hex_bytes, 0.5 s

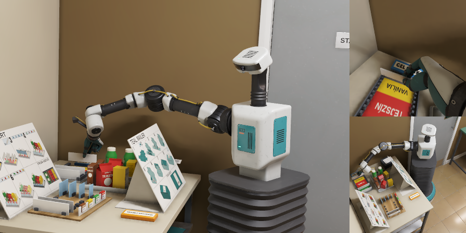R -408 538 2273, -36 93 11, 21 -3 98, 0, tips 16 39 124, 24 52 125, 8 53 125, -11 43 56, -22 42 51. Base. Camera 1470, 1 14 99, 100 -5 0

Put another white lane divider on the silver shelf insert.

7987FB8EA808803812FFF800800800800800800800800800800800800800800800800800800
